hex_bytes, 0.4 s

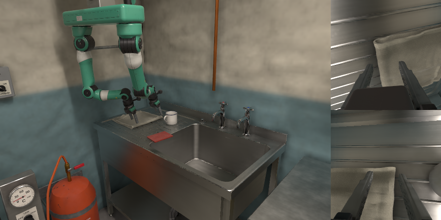R -70 596 1733, 20 85 49, 68 24 -70, 50. L -237 595 1569, 13 90 43, -68 -24 70, 50. Base. Camera 1552, -1 32 95, 100 3 0

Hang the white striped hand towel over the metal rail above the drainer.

7C281D8827DC7F07EF61984E7E388A81980B7F8600800800800
